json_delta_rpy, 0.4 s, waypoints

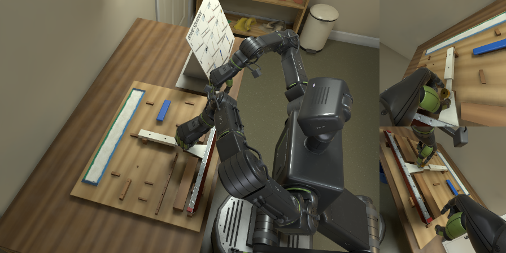R 366 -206 85, 0 1 -100, 84 55 0, 18, tips 15 24 124, 16 70 125, 6 43 74, -10 40 66, -21 39 60. L 426 35 64, 0 0 -100, -87 -50 0, 18, tips 15 -23 125, 15 -70 125, 6 -44 74, -10 -40 66, -21 -39 59. Base. Camera 289 621 945, 13 -59 -79, -96 -27 4

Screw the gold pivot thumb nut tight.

{"right": {"position": {"x": -0.1, "y": 0.0, "z": 0.1}, "thumb": {"thumb_x": 0.1, "thumb_y": -0.2, "thumb_z": 0.0}, "index": {"index_x": -0.1, "index_y": -0.1, "index_z": 0.0}, "middle": {"middle_x": 0.4, "middle_y": -0.6, "middle_z": 0.0}, "ring": {"ring_x": 0.0, "ring_y": 0.0, "ring_z": -0.5}, "little": {"little_x": -0.2, "little_y": 0.3, "little_z": -0.6}}, "left": {"position": {"x": -0.7, "y": -0.1, "z": 0.2}, "grip": 0.10, "thumb": {"thumb_x": 0.0, "thumb_y": -6.0, "thumb_z": 0.0}, "index": {"index_x": 0.0, "index_y": 5.0, "index_z": 0.0}, "middle": {"middle_x": 0.0, "middle_y": 0.0, "middle_z": 0.1}, "ring": {"ring_x": -0.1, "ring_y": 0.1, "ring_z": 0.4}, "little": {"little_x": 0.2, "little_y": 0.0, "little_z": 0.0}}}
